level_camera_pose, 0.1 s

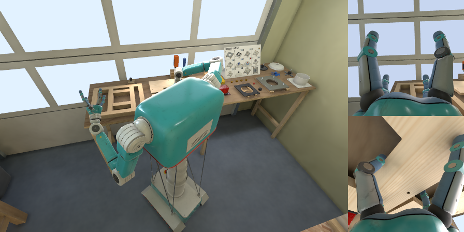R 54 875 1146, 0 100 0, -26 0 96, 97, tips 0 -57 123, 96 0 109, 0 53 124, -97 0 107. L -462 612 787, -22 -53 82, 80 -58 -16, 126, tips 0 73 123, 73 0 123, 0 -73 123, -73 0 123. Base. Camera 910, 2 70 71, 100 -3 0
R513719537500600500474500596097t500500500i500500500m500500500r500500500 L385653447478447582580442484126t500500500i500500500m500500500r500500500 B500500500

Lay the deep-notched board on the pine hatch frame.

R513711536499600500474500596082t500537494i495500504m500449483r506500505 L385653446
